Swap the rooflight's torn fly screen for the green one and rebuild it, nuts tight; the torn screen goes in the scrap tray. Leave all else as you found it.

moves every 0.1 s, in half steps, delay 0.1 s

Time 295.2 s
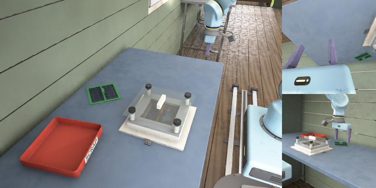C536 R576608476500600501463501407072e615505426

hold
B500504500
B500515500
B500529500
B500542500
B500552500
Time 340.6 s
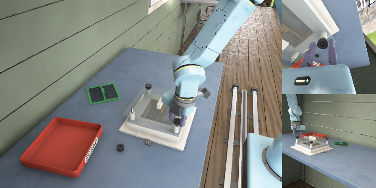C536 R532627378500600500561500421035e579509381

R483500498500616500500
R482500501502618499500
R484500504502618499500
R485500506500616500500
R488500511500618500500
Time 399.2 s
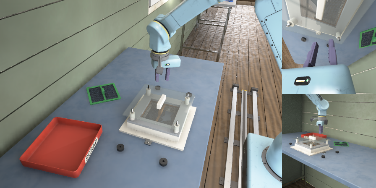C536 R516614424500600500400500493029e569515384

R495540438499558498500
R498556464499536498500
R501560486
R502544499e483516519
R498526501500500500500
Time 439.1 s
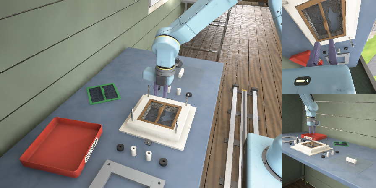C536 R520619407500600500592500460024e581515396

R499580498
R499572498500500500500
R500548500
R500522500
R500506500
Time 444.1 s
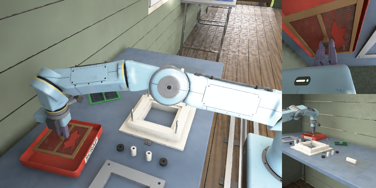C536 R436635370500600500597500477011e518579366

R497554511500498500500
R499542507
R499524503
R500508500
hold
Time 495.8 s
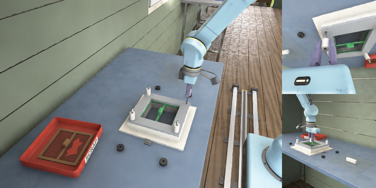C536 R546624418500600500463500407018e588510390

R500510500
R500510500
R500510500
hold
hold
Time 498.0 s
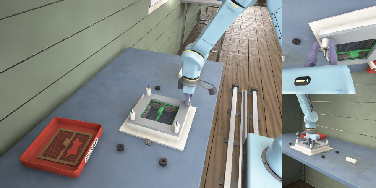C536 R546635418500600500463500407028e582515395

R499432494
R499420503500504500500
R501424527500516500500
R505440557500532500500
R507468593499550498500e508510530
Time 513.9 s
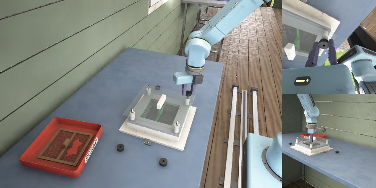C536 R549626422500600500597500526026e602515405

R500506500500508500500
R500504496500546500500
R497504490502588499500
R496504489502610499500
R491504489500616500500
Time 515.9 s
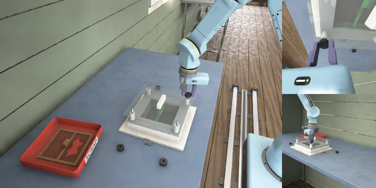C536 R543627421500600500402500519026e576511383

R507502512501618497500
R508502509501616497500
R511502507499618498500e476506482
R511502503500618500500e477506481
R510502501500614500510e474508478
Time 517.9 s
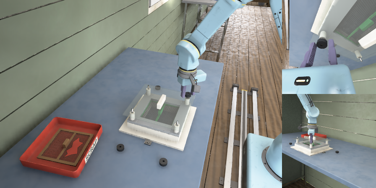C536 R542627419500600500413501451035e579511386

R515500489500384500500e536498523
R517500493500384500500e537498525
R518500499498384501500
R517500502498384501500
R516500505498382501500
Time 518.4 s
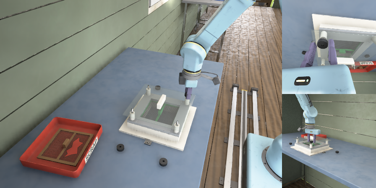C536 R546627417501600500504500400035e589511392

R514500508498384501500
R513500511498386501500
R510500513500388500500
R506500515501390502465
R500500512498422501500
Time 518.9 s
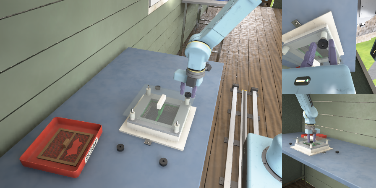C536 R550627419501600500590500457035e597512399

R495502507498468501500
R496500500500494500500
hold
hold
R495500496500548500500
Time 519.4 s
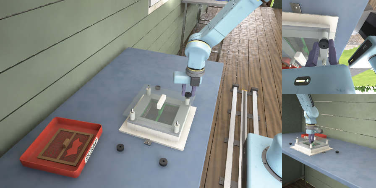C536 R549627420500600500600500492026e600514403

R494502490500594500500
R490502490502612499500
R488502491502616499500
R484502493502618499500
R484502495500620500500
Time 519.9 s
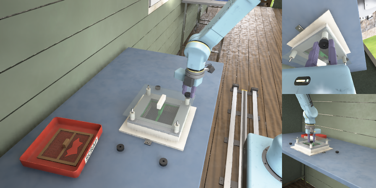C536 R549627418500600500567500425026e594511397

R483502498500620500500
R480502502502620499500
R482502505502620499500
R483502510500620500500
R484502512502622499500e473504485
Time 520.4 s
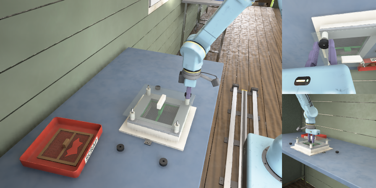C536 R545627417501600500464500407026e585511389

R487502514502622499500e473504485
R490502515503620501500
R494502517502620499500
R496502518502620499500
R500502516502622499500
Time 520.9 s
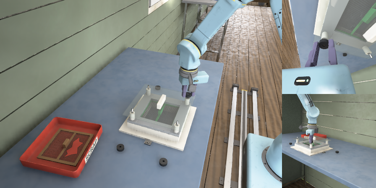C536 R543627420500600499400500491026e578511385

R503502517503620498500
R506502515501622497500
R509502511501620497500
R509502508501620497500
R512502505501622497500
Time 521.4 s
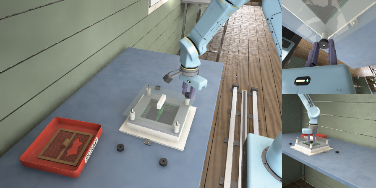C536 R544627423500600500448500585026e571513379

R511502503500618500510
R509500504500582500509
R504500507
R497500506500468500500
R489500504500414500500e524494526
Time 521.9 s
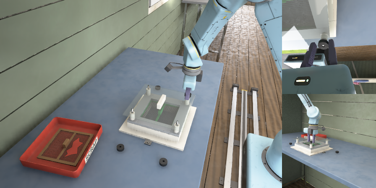C536 R547627425500600500525500597035e565514374

R484500500500388500500
R484500495500384500500
R485500490500382500500
R487498489501380502500
R490500487499382503500
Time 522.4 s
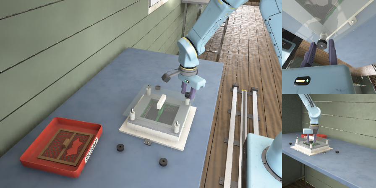C536 R543627424501600500434500575035e571513380

R494500485498382501500
R497500483500382500500
R501500481500382500500
R506500483500382500500
R508500486500382500500
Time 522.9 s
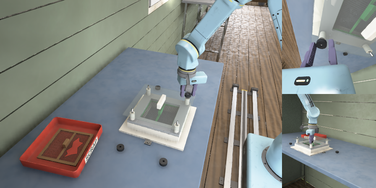C536 R542627420500600500403500474035e578511385

R512500489500384500500
R515500489498384501500e536498523
R517500493498382501500e538498527
R517500497500382500500e534500524
R517500502500382500500
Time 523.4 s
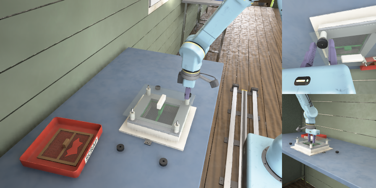C536 R545627417500600500480500402035e586511391

R516500505498382501500
R516500507498384501500
R513500511498388501500
R510500513500388500500
R507500517500388500465
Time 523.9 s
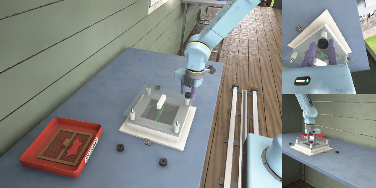C536 R549627418500600500578500437035e595512398

R501500511498418501500
R497500506498464501500
R494500501500492500500
hold
hold
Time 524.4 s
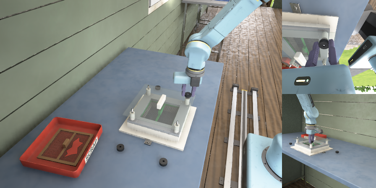C536 R549627420500600500600500492025e599514403

R495500496500548500500
R494500490500596500500
R491500489502614499500
R488500491502614499500
R487500494502616499500
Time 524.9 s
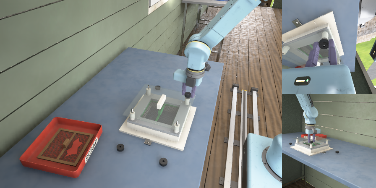C536 R549627419500600500581500441025e595512398

R484500495500618500500
R483500498500620500500
R482500501502620499500
R482500505502620499500
R483500507500620500500e471502485
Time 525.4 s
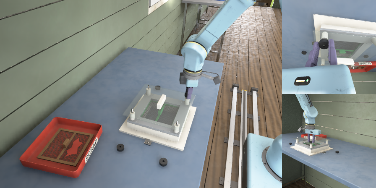C536 R546627417500600500485500401025e587511391

R485500511502620499500e473502485
R487500514502620499500
R490500515502620499500
R494500517502620499500
R496500518502620499500
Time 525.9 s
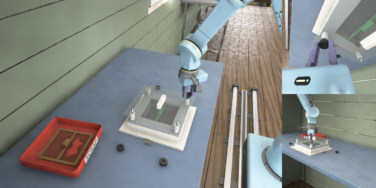C536 R543627419500600499405500470025e579511386

R500500516502620499500
R502500515503620498500
R505500513501620497500
R509500511501620497500
R509500508501622497500
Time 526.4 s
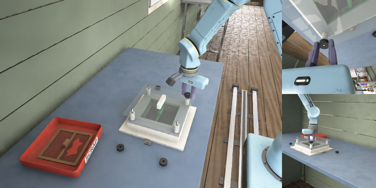C536 R544627423500600500430500572025e572512381

R510500506501620497500
R511500503500618500510
R507500505500580500500
R504500507
R497500506500468500500
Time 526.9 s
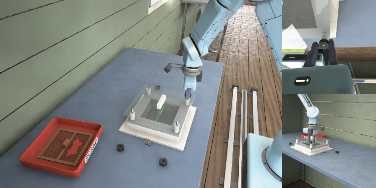C536 R547627424500600500523500597034e565514374

R489500504500414500500
R484500500500386500500e529494527
R484500495500382500500e532494528
R486498492500382500500e527494524
R487500489498382501500e523494519
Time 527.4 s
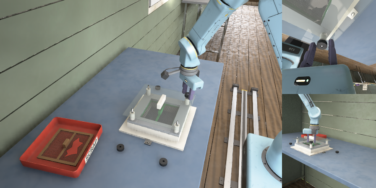C536 R544627425500600500453500588035e570513380

R490500487498382501500e524494518
R494500485501382502500
R497500483501384502500
R501500481500382500500
R506500483499382498500
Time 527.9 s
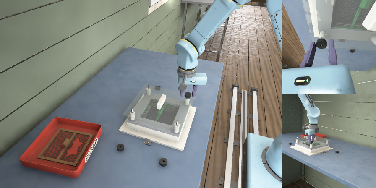C536 R542627421500600500400500496035e577512385

R510500485498382501500
R512500489498382501500
R515500489500382500500
R514500492500382500500
R517500497498382501500
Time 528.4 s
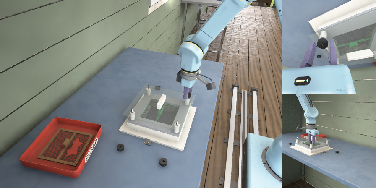C536 R544627417500600500459500409035e584511389

R519500501498382501500
R516500505500384500500
R514500508500384500500e538506531
R513500511498386501500
R512500514498390501500
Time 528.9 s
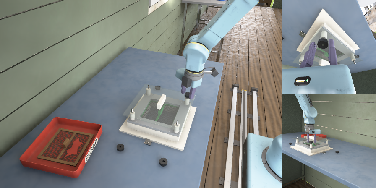C536 R548627417501600500564500423035e593512396

R506500515498388501465
R501500513498416501500
R495500507500462500500
R496500500
hold
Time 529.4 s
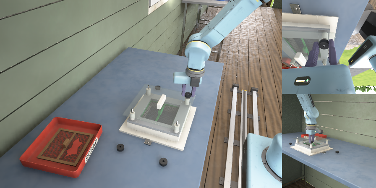C536 R549627421500600500600500492026e600514404

hold
R496500493500548500500
R494500490500596500500
R491500489500614500500
R487500489502614499500
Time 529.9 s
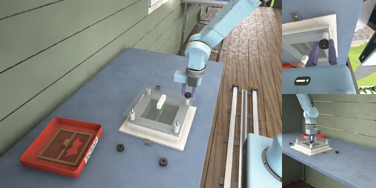C536 R549627420500600500591500459025e597513401

R484500493502614499500
R483500494502618499500
R481500499500620500500
R480500502500620500500
R481500506502620499500
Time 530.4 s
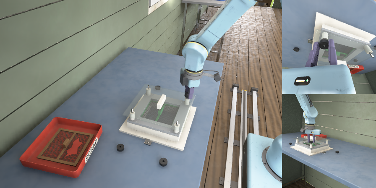C536 R547627417501600500506500400025e589511393

R482500508502618499500
R484500512503620501500
R486500515503622501500
R489500518503622501500
R492500518503620498500e472504484
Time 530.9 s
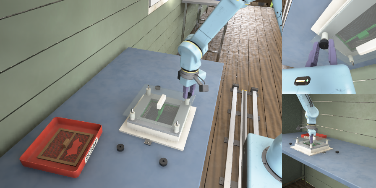C536 R544627418500600499413500450025e580511387

R496500518503620498500
R499500519503620498500
R503500517502620499500
R506500515502620499500
R510500513501620497500
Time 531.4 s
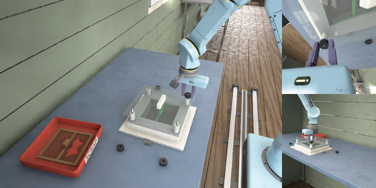C536 R543628422500600499417500556025e574512382

R510500510501618497500
R510500506501602497500
R509500504501582497500
R505500502499560498500
R505500502500542500500
